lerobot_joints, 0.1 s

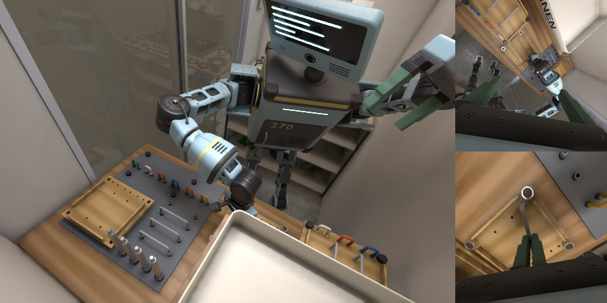R joints 122 43 -110 104 -87 75 -68, 492 -217 100, 0 -1 -100, -79 -61 0, 6. L joints 152 4 -75 39 -58 109 -112, 498 9 582, 3 -43 -90, 22 -88 42, 110. Torso joints 439. Base. Camera 851 -291 780, -72 2 -70, -7 99 10
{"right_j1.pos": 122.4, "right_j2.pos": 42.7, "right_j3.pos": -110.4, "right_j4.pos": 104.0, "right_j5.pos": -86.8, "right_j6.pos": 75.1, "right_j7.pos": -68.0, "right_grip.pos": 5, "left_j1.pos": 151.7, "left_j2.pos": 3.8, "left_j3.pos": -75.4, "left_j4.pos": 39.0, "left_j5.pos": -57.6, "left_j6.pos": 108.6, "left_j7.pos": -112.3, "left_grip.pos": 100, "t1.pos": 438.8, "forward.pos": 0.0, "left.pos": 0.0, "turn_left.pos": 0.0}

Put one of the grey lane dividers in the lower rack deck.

{"right_j1.pos": 122.3, "right_j2.pos": 37.3, "right_j3.pos": -110.6, "right_j4.pos": 100.6, "right_j5.pos": -85.5, "right_j6.pos": 74.3, "right_j7.pos": -75.2, "right_grip.pos": 0, "left_j1.pos": 151.6, "left_j2.pos": 4.0, "left_j3.pos": -75.4, "left_j4.pos": 39.2, "left_j5.pos": -57.6, "left_j6.pos": 108.5, "left_j7.pos": -112.2, "left_grip.pos": 100, "t1.pos": 439.4, "forward.pos": 0.0, "left.pos": 0.0, "turn_left.pos": 0.0}
